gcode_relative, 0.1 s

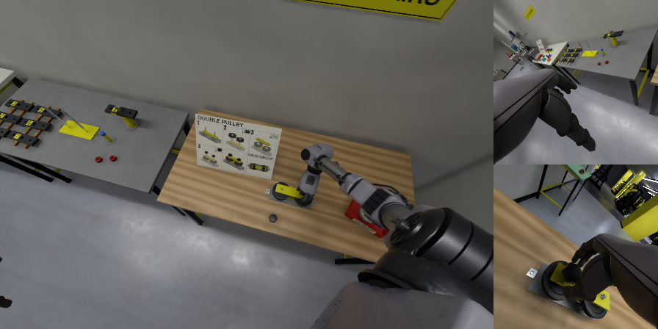R 234 -455 968, 2 0 -100, -47 88 -1, 50, tips 15 14 124, 23 79 125, 5 80 126, -11 40 66, -27 38 59. L 592 425 1312, 0 0 -100, -100 0 0, 96, tips 15 12 123, 26 -105 124, 5 -106 125, -16 -106 122, -40 -102 103. Base. Camera 205 -43 1883, 32 -30 -90, -69 -73 0

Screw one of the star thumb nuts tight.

T1 G91 G1 X0.0 Y0.0 Z0.0 A0.1 B-0.1 C0.9 S50.6
